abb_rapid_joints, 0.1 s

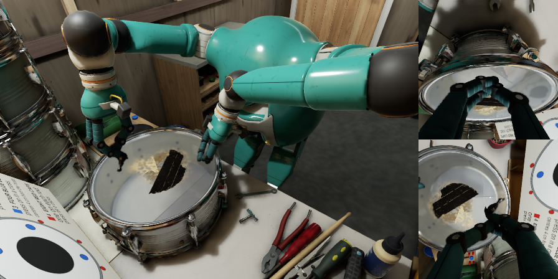R joints 125 44 -70 75 96 -99 58, 577 -52 1048, 13 1 -99, 99 4 13, 0, tips 0 3 141, 12 9 146, -12 12 145. L joints 129 59 -95 139 -108 60 156, 390 25 914, 34 -28 -90, 74 67 7, 0, tips 0 -5 139, 12 9 138, -12 2 143. Torso joints 402. Base. Camera 718 377 1378, -55 -54 -64, -65 75 -7
T_ROB_R: MoveAbsJ [125.0,43.9,-69.7,75.3,96.4,-99.2,57.8], vmax, fine, tool0;
T_ROB_R: g_MoveTo 0.0;
T_ROB_R: Set_thumb [0.0,2.5,140.7];
T_ROB_R: Set_index [11.5,8.8,145.8];
T_ROB_R: Set_middle [-11.5,11.6,145.3];
T_ROB_L: MoveAbsJ [129.5,59.3,-95.1,139.0,-108.1,60.1,156.5], vmax, fine, tool0;
T_ROB_L: g_MoveTo 0.0;
T_ROB_L: Set_thumb [0.0,-4.7,139.3];
T_ROB_L: Set_index [11.5,8.6,137.5];
T_ROB_L: Set_middle [-11.5,1.8,143.5];
Set_torso [402.4];
Set_base [0.0,0.0,0.0];

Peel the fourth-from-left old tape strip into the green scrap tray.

T_ROB_R: MoveAbsJ [125.1,43.6,-69.7,74.6,96.3,-99.2,57.5], vmax, fine, tool0;
T_ROB_R: g_MoveTo 0.4;
T_ROB_R: Set_thumb [0.0,20.5,128.3];
T_ROB_R: Set_index [11.5,-12.1,135.0];
T_ROB_R: Set_middle [-11.5,-8.6,135.4];
T_ROB_L: MoveAbsJ [127.7,58.7,-96.3,138.7,-110.0,59.6,157.0], vmax, fine, tool0;
T_ROB_L: Set_thumb [0.0,5.0,146.0];
T_ROB_L: Set_index [11.5,-3.9,146.1];
T_ROB_L: Set_middle [-11.5,-3.8,146.5];
Set_torso [401.5];
